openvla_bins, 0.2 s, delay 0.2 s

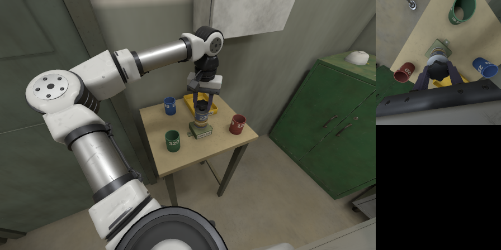R 56 -74 557, 0 69 72, -97 -17 17, 42. Camera 499, 0 -69 -72

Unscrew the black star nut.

128 128 128 128 70 66 74
